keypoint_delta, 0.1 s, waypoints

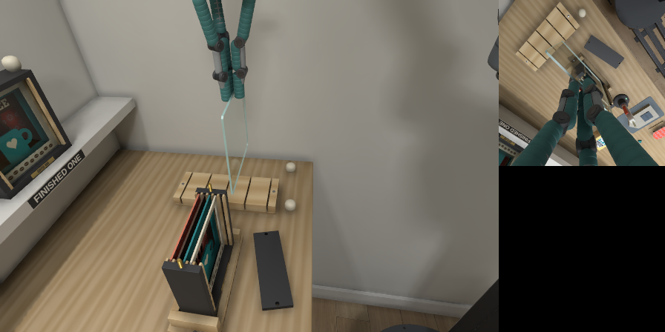R -37 187 409, 1 100 0, 99 -1 -17, 8. Base. Camera 547, -3 64 77, 100 5 0

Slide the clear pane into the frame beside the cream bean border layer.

R470500441507500497493500499 B500500500
